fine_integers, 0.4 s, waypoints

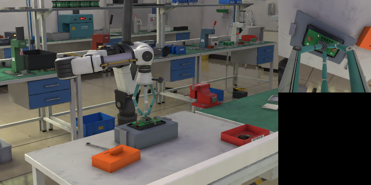R 396 -275 137, 0 0 -100, -20 -98 0, 21, tips 0 -17 199, 15 8 200, -15 8 200. Base. Camera 1605 -1598 671, -67 71 -23, 73 68 -1
39568,-27476,13722,-31212,3183,-37,2111,0,-1698,19938,1480,831,19966,-1465,846,19950,0,0,0

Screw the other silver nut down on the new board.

39348,-29704,13506,-28733,-12766,1,2167,0,-1725,19983,1514,842,19976,-1492,870,19960,-3,7,-4
